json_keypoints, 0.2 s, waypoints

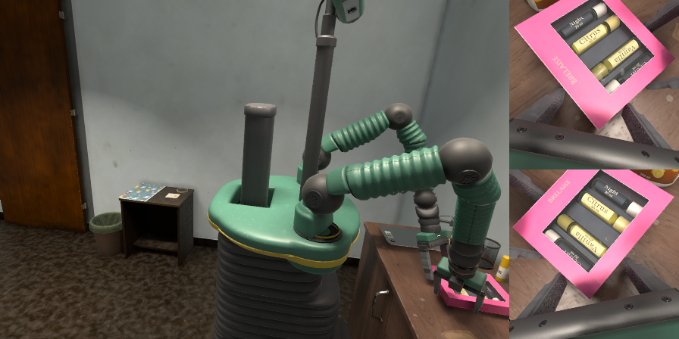R 519 -91 832, 27 32 -91, 78 -63 1, 96. L 523 43 832, 25 -34 -91, -81 -59 -1, 97. Base. Camera -17 -951 1453, -13 95 -30, 99 15 6
{"right": {"points": [487.3, -129.5, 940.9, 474.4, -54.1, 831.8, 564.5, -127.1, 832.3]}, "left": {"points": [492.3, 83.5, 940.7, 475.7, 8.1, 831.7, 570.1, 77.6, 832.3]}, "base": [0.0, 0.0, 0.000]}

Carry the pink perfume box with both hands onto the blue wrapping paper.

{"right": {"points": [482.3, -126.7, 972.7, 469.9, -50.7, 864.4, 559.8, -120.8, 864.9]}, "left": {"points": [486.3, 78.8, 974.0, 469.5, 2.8, 865.9, 563.4, 70.2, 865.7]}, "base": [0.0, -0.2, 0.000]}
